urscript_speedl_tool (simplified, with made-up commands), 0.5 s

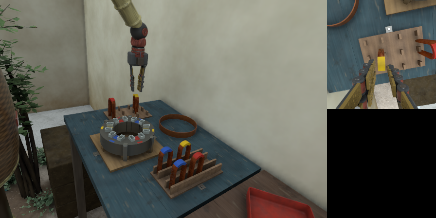R -107 354 997, 0 100 -1, -90 0 -43, 25. Base. Camera 509, 4 42 91, 99 -10 0

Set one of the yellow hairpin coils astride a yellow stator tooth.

speedl(in_tool([0.001, -0.001, 0.069, 0.01, -0.01, -0.02]), a=5)
rq_move(239)
set_base([0.000, 0.000, 0.000])
